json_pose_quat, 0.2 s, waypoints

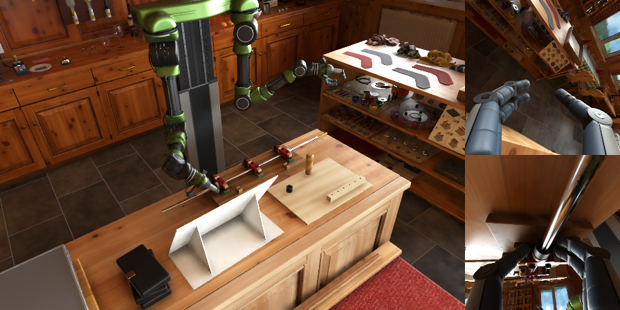R 446 -258 920, -18 57 -80, -96 -27 2, 39, tips 0 -29 146, 12 27 147, -12 28 147. L 355 623 1143, 23 78 -58, 72 27 64, 40, tips 0 29 146, 12 -28 146, -12 -28 146. Base. Camera 1543 -829 1967, -69 43 -58, 57 82 -6
{"right": {"position": [0.446, -0.258, 0.920], "rotation": [0.181, -0.753, 0.578, 0.257], "gripper": 0.039, "thumb": [0.000, -0.029, 0.146], "index": [0.012, 0.027, 0.147], "middle": [-0.012, 0.028, 0.147]}, "left": {"position": [0.355, 0.623, 1.143], "rotation": [0.084, -0.407, -0.792, -0.448], "gripper": 0.040, "thumb": [0.000, 0.029, 0.146], "index": [0.012, -0.028, 0.146], "middle": [-0.012, -0.028, 0.146]}, "base": [0.000, 0.000, 0.000]}

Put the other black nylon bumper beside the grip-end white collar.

{"right": {"position": [0.446, -0.258, 0.940], "rotation": [0.177, -0.755, 0.577, 0.257], "index": [0.012, 0.028, 0.147]}, "left": {"position": [0.355, 0.622, 1.143], "rotation": [0.084, -0.407, -0.792, -0.447], "gripper": 0.039, "thumb": [0.000, 0.029, 0.145], "middle": [-0.012, -0.027, 0.146]}}
